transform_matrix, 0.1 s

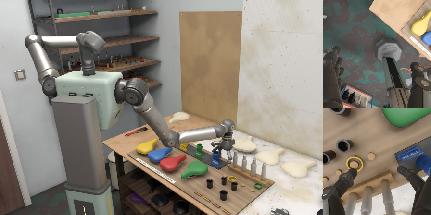R 363 -658 121, -2 6 -100, 82 57 2, 77, tips 0 -48 145, 23 102 129, 0 47 146, -23 102 129. L 451 262 537, 0 0 -100, 0 -100 0, 126, tips 0 76 145, 23 -74 147, 0 -74 147, -23 -74 147. Base. Camera -1139 -769 1059, 88 29 -36, 29 -95 -5
right matrix: -0.573 0.819 -0.017 0.363 0.817 0.573 0.059 -0.658 0.058 0.020 -0.998 0.121; gripper: 0.077; thumb: 0.000 -0.048 0.145; index: 0.023 0.102 0.129; middle: 0.000 0.047 0.146; ring: -0.023 0.102 0.129
left matrix: 1.000 0.000 -0.002 0.451 0.000 -1.000 0.001 0.262 -0.002 -0.001 -1.000 0.537; gripper: 0.126; thumb: 0.000 0.076 0.145; index: 0.023 -0.074 0.147; middle: 0.000 -0.074 0.147; ring: -0.023 -0.074 0.147
base: 0.000 0.000 0.000

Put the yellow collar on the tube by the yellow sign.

right matrix: -0.572 0.820 -0.019 0.332 0.818 0.572 0.056 -0.694 0.057 0.016 -0.998 0.108; gripper: 0.078; thumb: 0.000 -0.049 0.145; middle: 0.000 0.046 0.146; ring: -0.023 0.102 0.130
left matrix: 1.000 0.000 -0.002 0.451 0.000 -1.000 0.002 0.262 -0.002 -0.002 -1.000 0.537
